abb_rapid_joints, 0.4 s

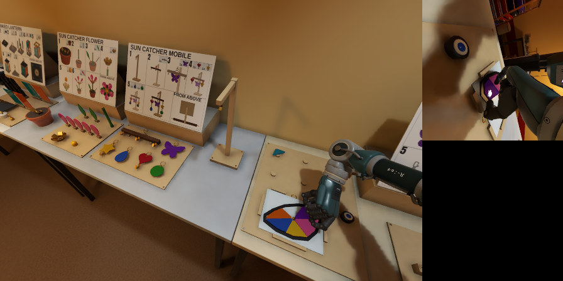R joints 87 36 -114 73 -51 95 1, 470 -153 9, -14 47 -87, -95 -32 -2, 27, tips 16 17 107, 16 74 107, 7 45 64, -10 42 58, -22 41 53. Torso joints 613. Base. Camera 129 29 572, 65 28 -70, 40 -92 0
MoveAbsJ [87.3,36.4,-114.4,73.4,-50.7,95.3,1.1], vmax, fine, tool0;
g_MoveTo 27.5;
Set_thumb [15.7,17.0,106.7];
Set_index [16.5,74.2,106.7];
Set_middle [6.6,44.8,63.9];
Set_ring [-9.8,41.7,57.7];
Set_little [-21.7,40.7,52.5];
Set_torso [613.1];
Set_base [0.0,0.0,0.0];

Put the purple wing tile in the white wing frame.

MoveAbsJ [87.9,36.8,-114.1,73.7,-50.1,95.5,2.0], vmax, fine, tool0;
g_MoveTo 29.6;
Set_thumb [15.6,17.7,106.7];
Set_index [15.4,79.2,108.6];
Set_middle [6.6,44.4,64.2];
Set_ring [-9.9,41.5,57.8];
Set_little [-21.4,40.7,52.5];
